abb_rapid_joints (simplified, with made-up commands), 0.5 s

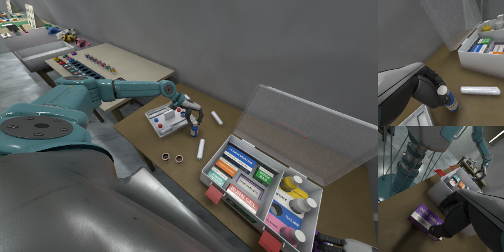R joints 72 76 -95 104 118 -53 -86, 353 -320 68, 0 -1 -100, -8 100 -1, 44, tips 15 17 125, 21 76 125, 4 76 126. L joints 58 68 -69 97 98 -41 -9, 482 285 108, -16 -27 -95, -86 51 0, 21, tips 15 -29 124, 21 -65 125, 4 -64 125. Torso joints 302. Base. Camera 130 47 593, 50 39 -77, 62 -79 0
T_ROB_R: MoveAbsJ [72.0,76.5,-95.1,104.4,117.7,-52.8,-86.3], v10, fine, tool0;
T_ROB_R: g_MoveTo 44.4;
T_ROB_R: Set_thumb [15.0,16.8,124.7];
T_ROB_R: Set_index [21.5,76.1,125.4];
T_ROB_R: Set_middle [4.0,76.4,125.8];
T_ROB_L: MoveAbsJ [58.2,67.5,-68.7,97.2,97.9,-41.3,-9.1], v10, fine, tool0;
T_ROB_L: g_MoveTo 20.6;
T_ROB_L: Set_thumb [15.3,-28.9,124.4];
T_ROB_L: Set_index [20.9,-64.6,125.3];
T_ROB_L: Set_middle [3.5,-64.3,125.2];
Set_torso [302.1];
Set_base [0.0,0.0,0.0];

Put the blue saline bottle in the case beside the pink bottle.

T_ROB_R: g_MoveTo 44.2;
T_ROB_R: Set_thumb [14.9,17.1,124.6];
T_ROB_R: Set_index [21.4,75.3,125.4];
T_ROB_L: MoveAbsJ [64.2,68.6,-66.6,105.4,93.1,-47.6,3.2], v150, fine, tool0;
T_ROB_L: g_MoveTo 5.6;
T_ROB_L: Set_thumb [15.6,-37.1,122.4];
T_ROB_L: Set_index [21.1,-59.6,124.3];
T_ROB_L: Set_middle [3.7,-61.0,124.3];
